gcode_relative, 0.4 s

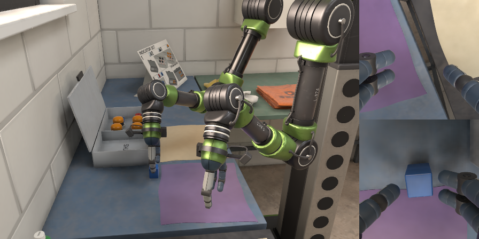R 524 138 50, 0 0 -100, -7 -100 0, 41, tips 0 -30 145, 12 29 146, -12 28 146. L 376 398 119, 0 0 -100, 43 90 0, 52, tips 0 35 146, 12 -34 146, -12 -34 146. Base. Camera 502 1003 594, -7 -91 -41, -100 8 -1

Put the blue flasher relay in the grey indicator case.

T1 G91 G1 X-0.3 Y-0.2 Z-12.5
T2 G91 G1 X0.0 Y0.0 Z0.0 A0.0 B0.0 C0.0 S52.5
